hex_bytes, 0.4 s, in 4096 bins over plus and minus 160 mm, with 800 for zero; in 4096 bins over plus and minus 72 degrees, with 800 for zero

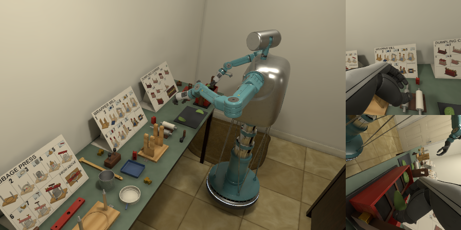R 409 1055 2045, -45 84 28, -46 5 -89, 22, tips 15 21 125, 15 72 125, 7 44 69. L 109 898 1472, -3 87 50, 100 0 6, 22, tips 15 -28 124, 21 -65 125, 4 -65 125. Base. Camera 1175, 4 56 83, 100 -7 0

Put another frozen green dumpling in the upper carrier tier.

8C682393681080B806ECE800800800800800800800800800800800800800800800C5B800800800800800800800800800800800800
